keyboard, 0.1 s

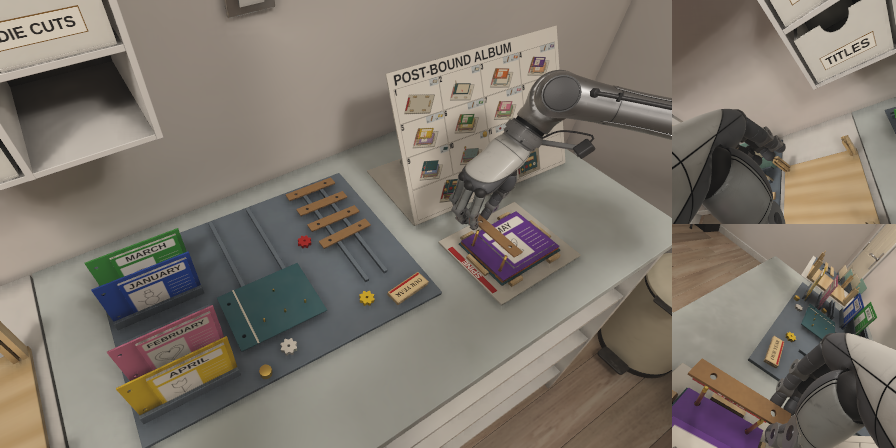R 258 603 568, -1 100 -2, -87 -2 -49, 16, tips 16 34 134, 24 66 136, 6 67 135, -11 61 131. L -395 307 127, 0 100 0, 81 0 -59, 104, tips 9 10 133, 25 -112 135, 7 -113 135, -11 -113 131. Base. Camera 1473, 0 74 67, 100 0 0

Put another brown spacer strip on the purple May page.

R> f4 x15
